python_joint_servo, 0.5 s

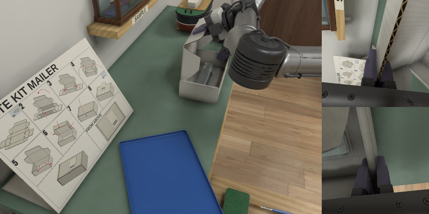R joints 112 -2 -126 96 88 -49 85, 506 86 858, 33 9 -94, 26 -97 0, 9. L joints 107 55 -103 128 38 -85 3, 547 263 1030, 84 22 -50, -48 -13 -87, 3. Torso joints 380. Base. Camera 158 1059 1451, 42 -62 -66, -82 -57 0
right.servo_j([1.962, -0.042, -2.195, 1.684, 1.538, -0.858, 1.477])
right.gripper.move(0.009)
left.servo_j([1.863, 0.960, -1.795, 2.240, 0.656, -1.480, 0.052])
left.gripper.move(0.003)
torso.move(0.380)
base.move(0.000, 0.000, 0.000)

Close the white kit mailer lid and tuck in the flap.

right.servo_j([1.964, -0.043, -2.197, 1.687, 1.534, -0.857, 1.476])
right.gripper.move(0.007)
left.servo_j([1.694, 0.928, -2.005, 2.304, -0.246, -1.667, 0.288])
